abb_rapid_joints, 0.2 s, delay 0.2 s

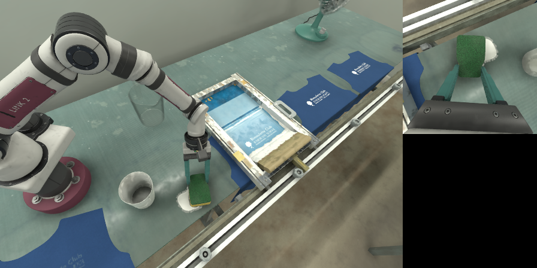R joints -26 53 92 157 -56 145, 426 89 20, 12 -45 -89, -97 -26 0, 49. Camera 444 -130 619, -5 56 -83, 99 15 5
MoveAbsJ [-26.5,52.8,92.1,156.8,-55.5,145.3], vmax, fine, tool0;
g_MoveTo 49.3;

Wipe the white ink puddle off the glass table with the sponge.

MoveAbsJ [-25.7,52.2,93.9,155.4,-54.1,145.3], vmax, fine, tool0;
g_MoveTo 47.4;
